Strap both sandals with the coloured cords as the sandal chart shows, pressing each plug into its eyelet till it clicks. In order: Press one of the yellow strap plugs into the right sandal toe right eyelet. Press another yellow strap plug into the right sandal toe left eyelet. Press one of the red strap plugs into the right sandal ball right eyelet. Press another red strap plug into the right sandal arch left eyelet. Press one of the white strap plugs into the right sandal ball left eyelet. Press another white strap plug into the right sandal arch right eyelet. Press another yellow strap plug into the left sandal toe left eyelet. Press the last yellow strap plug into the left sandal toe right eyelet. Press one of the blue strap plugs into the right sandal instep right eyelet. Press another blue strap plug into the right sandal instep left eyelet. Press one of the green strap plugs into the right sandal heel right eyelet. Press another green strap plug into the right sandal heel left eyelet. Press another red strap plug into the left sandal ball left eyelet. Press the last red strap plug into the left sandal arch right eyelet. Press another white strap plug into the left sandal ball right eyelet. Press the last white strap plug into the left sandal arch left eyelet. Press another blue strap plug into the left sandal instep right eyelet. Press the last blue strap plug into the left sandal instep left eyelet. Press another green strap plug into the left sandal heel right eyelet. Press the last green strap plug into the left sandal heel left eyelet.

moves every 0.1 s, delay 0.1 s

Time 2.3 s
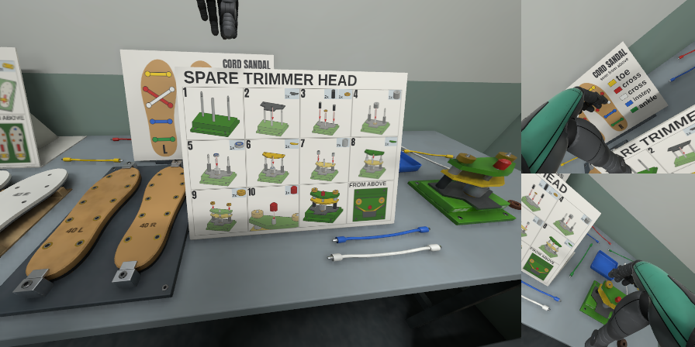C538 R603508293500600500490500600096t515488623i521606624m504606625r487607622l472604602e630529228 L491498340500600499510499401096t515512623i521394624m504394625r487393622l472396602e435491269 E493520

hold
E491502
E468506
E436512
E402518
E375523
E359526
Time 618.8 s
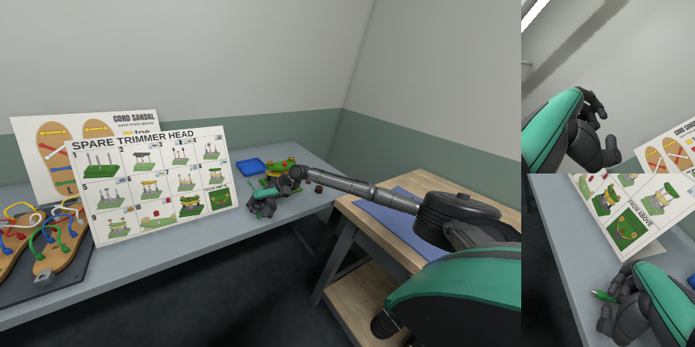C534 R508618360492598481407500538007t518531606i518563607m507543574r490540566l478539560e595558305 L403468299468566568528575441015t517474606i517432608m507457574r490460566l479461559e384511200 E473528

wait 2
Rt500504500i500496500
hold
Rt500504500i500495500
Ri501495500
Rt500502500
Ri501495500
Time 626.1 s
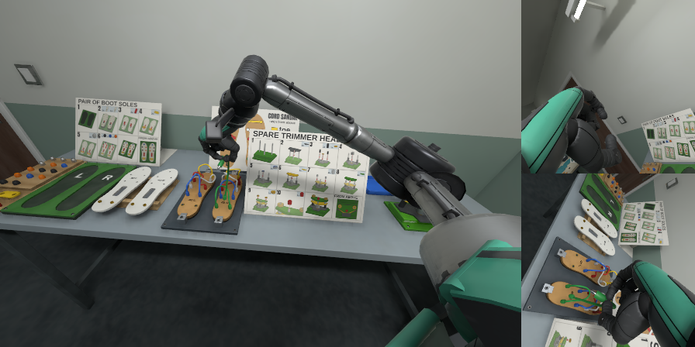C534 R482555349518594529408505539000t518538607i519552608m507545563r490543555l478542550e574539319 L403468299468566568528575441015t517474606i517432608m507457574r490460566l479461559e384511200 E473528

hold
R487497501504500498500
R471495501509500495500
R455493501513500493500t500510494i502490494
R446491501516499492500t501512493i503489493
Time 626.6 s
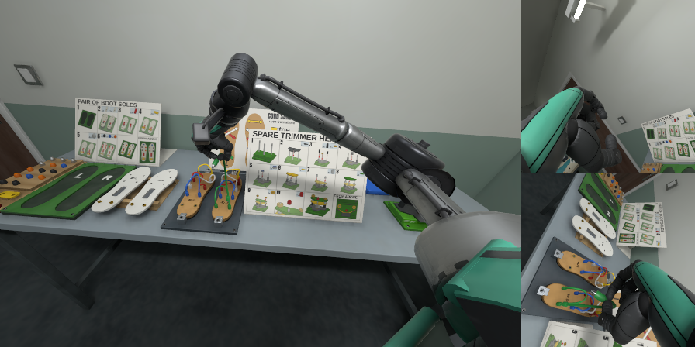C534 R477554349521592534408506540000t518538607i519553608m507545563r490543555l478542550e568538321 L403468299468566568528575441015t517474606i517432608m507457574r490460566l479461559e384511200 E473528

R442490502518499491500t501514492i503487491
R443490502519500491500t501516491i503486490
R443492502519499492500t502517489i504484489e438480489
R446497502518499492500t502519488i504483487
R458512502514499494500
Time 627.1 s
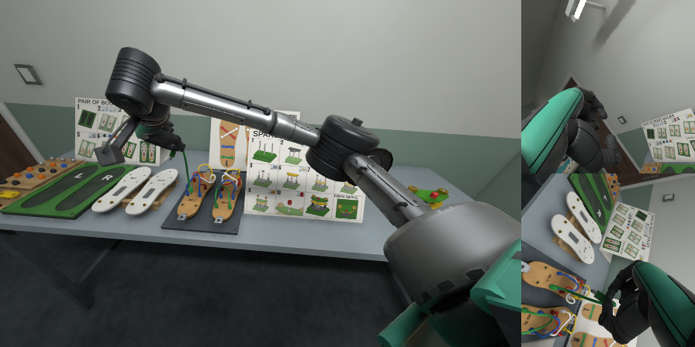C534 R449549351534573559409509541000t518538606i519552608m507545563r490543555l478542550e537530321 L403468299468566568528575441015t517474606i517432608m507457574r490460566l479461559e384511200 E473528

R472528501510499496500
R487533501
R496528501
R501516500t501515491i503486491
R501506500t501510494i502490494m500500499l500501500
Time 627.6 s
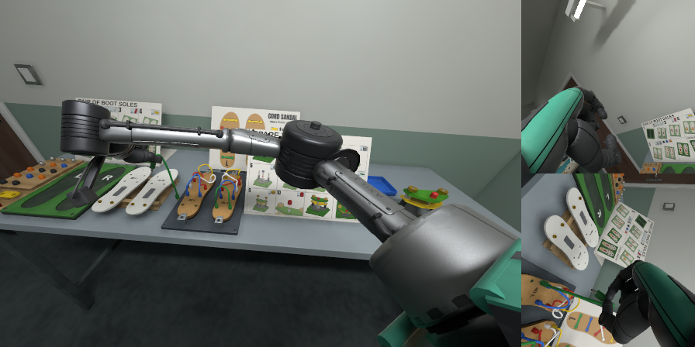C534 R436560353538562569410509542000t518538606i519552608m507545563r490543555l478542550e524533317 L403468299468566568528575441015t517474606i517432608m507457574r490460566l479461559e384511200 E473528

Rt501509495i502491495
hold
hold
Rm499500501l500499501
hold
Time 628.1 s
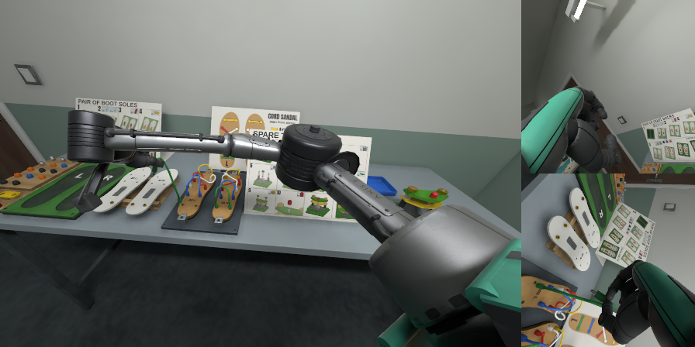C534 R436562353538562569410509542000t518538607i519552608m507545562r490543555l478543550e524534317 L403468299468566568528575441015t517474606i517432608m507457574r490460566l479461559e384511200 E473528

hold
hold
hold
hold
hold
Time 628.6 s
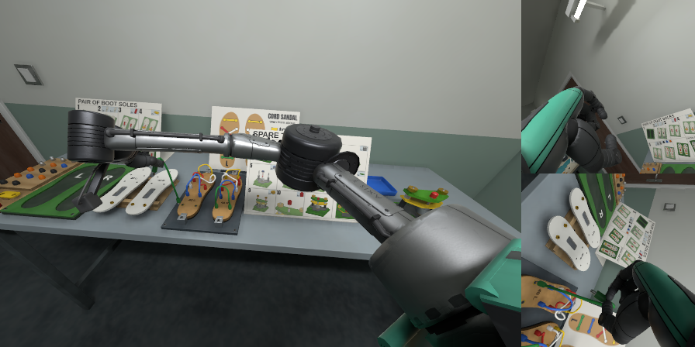C534 R436562353538562569410509542000t518538607i519552608m506545563r490543555l477542551e524534317 L403468299468566568528575441015t517474606i517432608m507457574r490460566l479461559e384511200 E473528

hold
R501504494
R503509490
R507511496
R512510508
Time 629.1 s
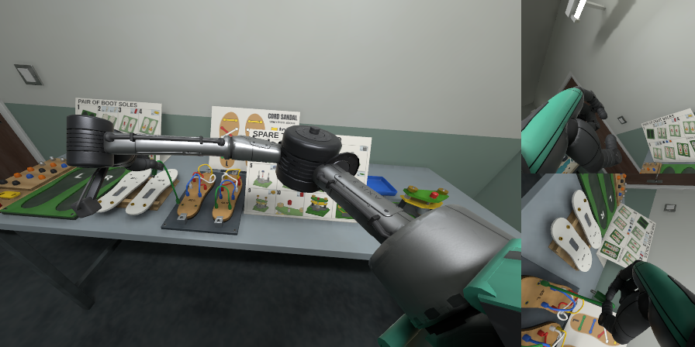C534 R437564351538562569410509542000t518538607i519552608m506545563r490543555l477542551e524535317 L403468299468566568528575441015t517474606i517432608m507457574r490460566l479461559e384511200 E473528

R518514517500500499500
R522518521e523505508
R522522521499498497500
R520523520498497496500
R517526517498496495500
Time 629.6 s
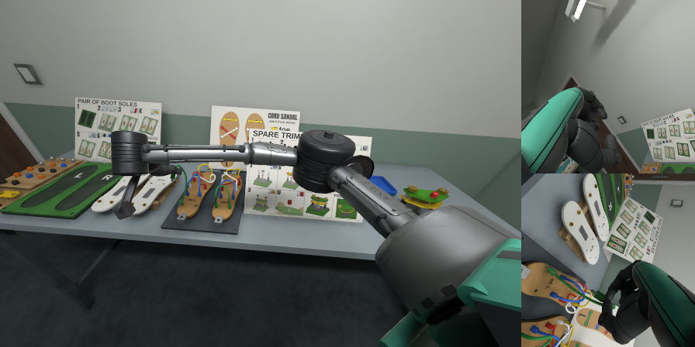C534 R445571358538561569409511541000t518538607i519552608m506545563r490543555l477542551e534537320 L403468299468566568528575441015t517474606i517432608m507457574r490460566l479461559e384511200 E473528

R516528515498496495500
R512532511
R508534507499498499500
R504534503e502512499
R502531502
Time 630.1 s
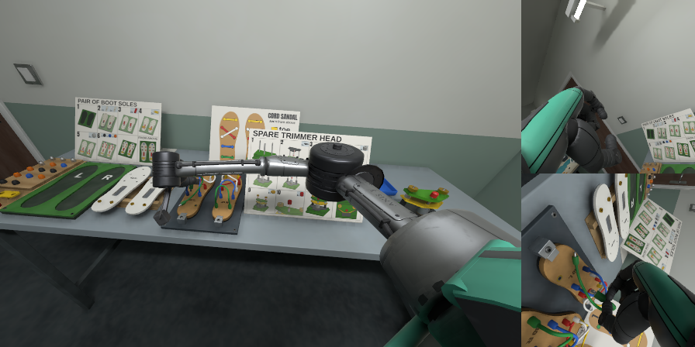C534 R452587365539561570408518535000t518538607i519552608m506545563r490543555l477542551e540544321 L403468298468566568528575441015t517474606i517432608m507457574r490460566l479461559e384510200 E473528

R501524501
R501519500500500500500
R501509501
hold
hold
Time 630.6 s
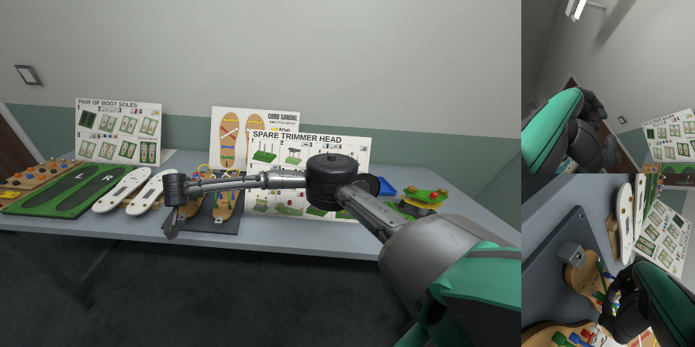C534 R453599366539561570408518535000t518538607i519552608m506545563r490543555l477542551e540549321 L403468299468566568528575441015t517474606i517432608m507457574r490460566l479461559e384511200 E473528

hold
hold
R500500499504501499500
R500501498507501498500
R499503497511501497500
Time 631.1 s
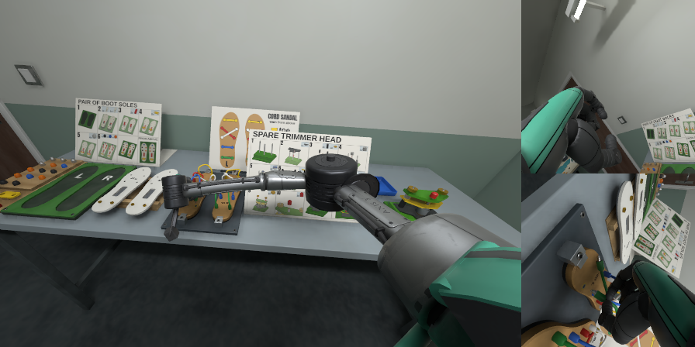C534 R453599366539558571408518536000t518538607i519552608m506545563r490543555l477542551e540549321 L403468299468566568528575441015t517474606i517432608m507457574r490460566l479461559e384511200 E473528

R499503497513502496500
R499503496513502497500i502490494
R499503496512502497500i502491494
R499503498511501497500
R499502499508501498500
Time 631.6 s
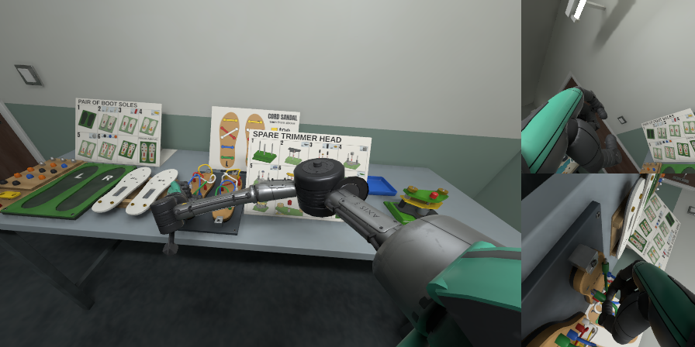C534 R453600365545538581411514543000t518538607i519552608m506545563r490543555l477542551e534552319 L403468299468566568528575441015t517474606i517432608m507457574r490460566l479461559e384511200 E473528

R500503499505501499500
R500504499
R501503499
R501501498
R501502497
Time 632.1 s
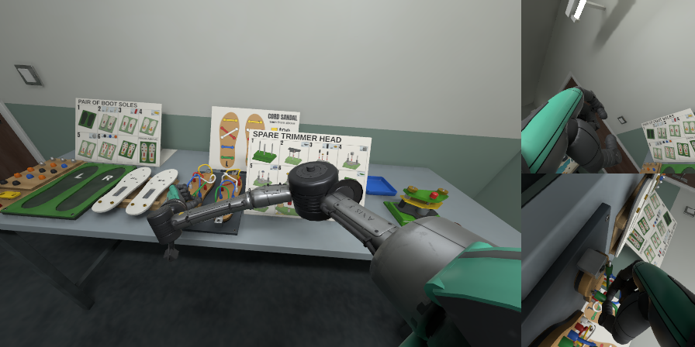C534 R453601364546534582411513544000t518538607i519552608m506545563r490543555l477542551e532553318 L403468299468566568528575441015t517474606i517432608m507457574r490460566l479461559e384511200 E473528

R500502497
R499503497t501511493i503489493
R497504497t501513492i503488492
R498504497t501515491i503486490
Rt502517490i504485489
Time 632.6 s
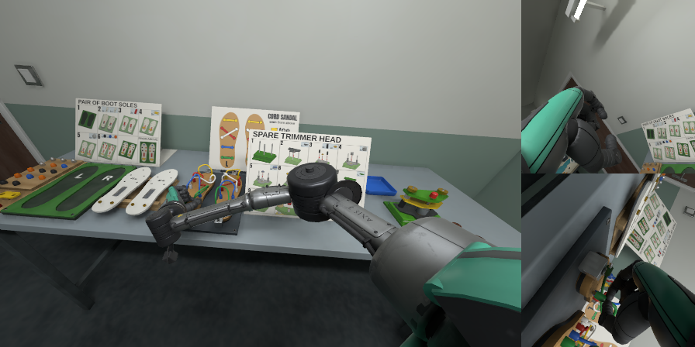C534 R452601363546533582411512544000t518538607i519552608m506545563r490543555l477542551e532553318 L403468299468566568528575441015t517474606i517432608m507457574r490460566l479461559e384511200 E473528

Rt502518488i504483487
Rt502519487i504482487
hold
R499505498e498498500
R499507498
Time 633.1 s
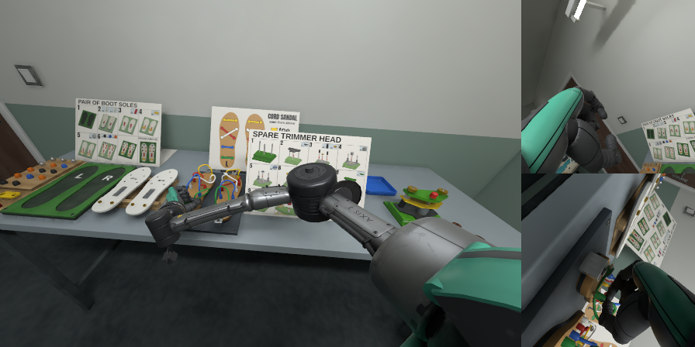C534 R452602363546533582411512544000t518538607i519552608m506545563r490543555l477542551e532554318 L403468299468566568528575441015t517474606i517432608m507457574r490460566l479461559e384511200 E473528

R499509498
R499510497
R499511497
R499511498
R499509498
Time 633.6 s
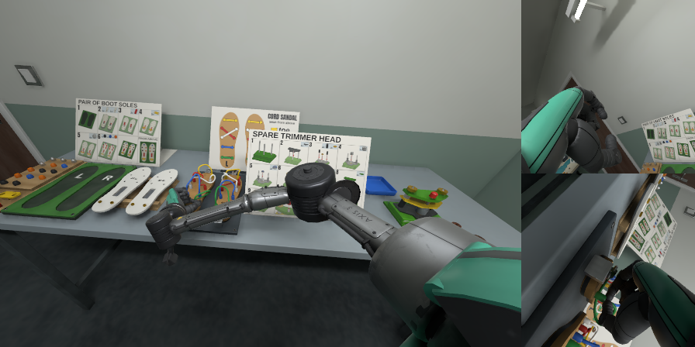C534 R452603363546533582411512545000t518538607i519552608m506545563r490543555l477542551e531554318 L403468299468566568528575441015t517474606i517432608m507457574r490460566l479461559e384511201 E473528

hold
hold
hold
R500504498
R500500499r500500501
R499499500t502513491i503488491m500500502r500499502l501500501
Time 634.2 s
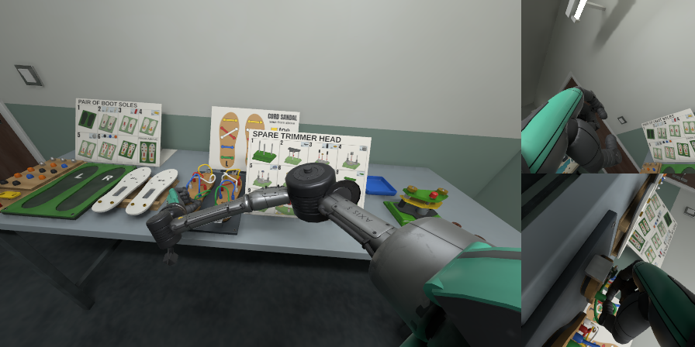C534 R452603363546534582411513544000t518538607i519552608m506545563r490543556l477542551e532553318 L403468299468566568528575441015t517474606i517432608m507457574r490460566l479461559e384511200 E473528

Rt500503497i500500497m500499504r500499504l501499503
R500500499t500495500i499509499m500499509r500498508l501497506
Rt499493501i499510499m500499506r500499505l501498507
Rt500493502i499509500
Rt499496500i499504500m500500502r500500502
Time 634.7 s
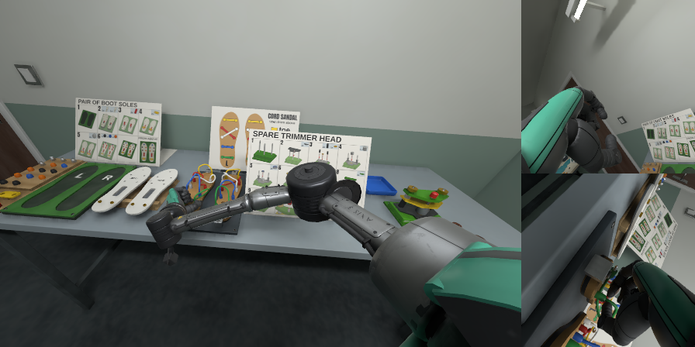C534 R452603363546534582411513544004t518533607i518561607m506544570r490541563l479539558e532553318 L403468299468566568528575441015t517474606i517432608m507457574r490460566l479461559e384511200 E473528

Rt500500499i500500501m500500502l500500501
Rt500497499i500502500m500500502r500500502
R499498498t500495500i500505500m500500502r500500502
R497495495i499505500m500500502
R495490492m500500502r500499501
